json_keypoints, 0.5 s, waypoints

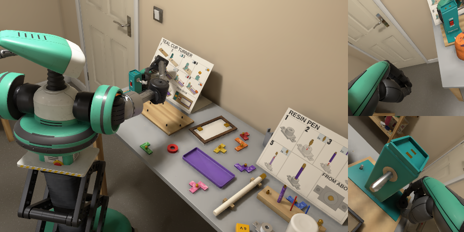R 677 -210 35, 2 1 -100, 47 88 2, 8, tips 10 32 125, 22 65 126, 6 45 70, -10 42 61, -21 41 55. L 461 152 184, 1 0 -100, -98 21 -1, 0, tips 14 -44 124, 21 -54 126, 4 -53 125, -13 -51 122, -27 -53 109. Base. Camera -924 -569 1068, 79 8 -61, 15 -99 6
{"right": {"points": [674.5, -211.3, 154.8, 670.0, -221.8, 34.6, 683.0, -197.6, 35.1], "thumb": [9.6, 32.3, 124.5], "index": [22.1, 65.0, 126.1], "middle": [6.3, 44.7, 69.6], "ring": [-9.8, 42.3, 61.3], "little": [-21.5, 40.8, 55.4]}, "left": {"points": [459.8, 151.8, 304.0, 451.4, 154.3, 183.9, 471.0, 150.0, 184.1], "thumb": [14.4, -44.5, 123.5], "index": [20.7, -54.1, 125.9], "middle": [4.4, -52.8, 125.0], "ring": [-12.6, -50.6, 121.9], "little": [-27.2, -52.9, 109.4]}, "base": [0.0, 0.0, 0.000]}

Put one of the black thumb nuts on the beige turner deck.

{"right": {"points": [673.7, -211.7, 154.8, 667.8, -224.6, 34.6, 683.3, -195.8, 35.2], "thumb": [18.1, 26.9, 124.4], "index": [14.5, 68.3, 125.4], "middle": [6.3, 44.7, 68.8], "ring": [-9.8, 42.2, 61.3], "little": [-20.8, 40.9, 54.7]}, "left": {"points": [459.2, 151.4, 304.3, 451.0, 154.0, 184.2, 470.5, 149.7, 184.4], "thumb": [15.3, -47.3, 123.1], "index": [20.4, -51.0, 124.9], "middle": [4.5, -51.7, 124.4], "ring": [-12.6, -50.5, 121.9], "little": [-27.1, -52.9, 109.4]}}
